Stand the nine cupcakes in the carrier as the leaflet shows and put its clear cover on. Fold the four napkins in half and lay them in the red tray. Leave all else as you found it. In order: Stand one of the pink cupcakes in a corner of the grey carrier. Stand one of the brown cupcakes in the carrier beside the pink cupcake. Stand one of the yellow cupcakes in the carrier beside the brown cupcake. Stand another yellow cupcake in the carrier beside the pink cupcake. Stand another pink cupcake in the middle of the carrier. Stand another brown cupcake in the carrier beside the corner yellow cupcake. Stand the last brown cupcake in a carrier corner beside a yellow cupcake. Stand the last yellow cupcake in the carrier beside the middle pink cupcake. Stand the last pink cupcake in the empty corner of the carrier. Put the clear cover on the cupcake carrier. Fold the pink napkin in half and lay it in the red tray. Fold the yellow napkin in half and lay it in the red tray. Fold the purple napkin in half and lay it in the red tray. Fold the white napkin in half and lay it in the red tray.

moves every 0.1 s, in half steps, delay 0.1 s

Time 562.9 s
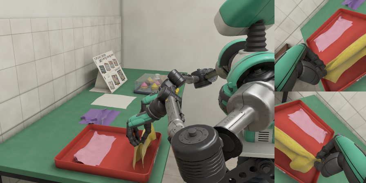C517 R514609504496600499401496513000t516531623i521544623m504543623r488547622l472588610e588578573 L501610457497600503593504463000t517468623i521454624m505457623r488453622l472451610e530563360

hold
hold
hold
hold
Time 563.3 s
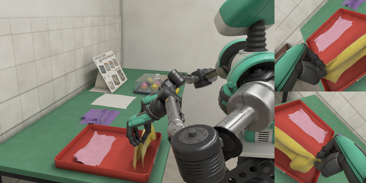C517 R514609504496600499401496513000t516531623i521544623m504543623r488547622l472588610e588578573 L501610457497600503593504463000t517468623i521454624m505457623r488453622l472451610e530563360

hold
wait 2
R498508501499500498500 L500508500499500498500
R497518502500500496500 L497518502499500494500
R494524501499500494500 L492524502499500494500
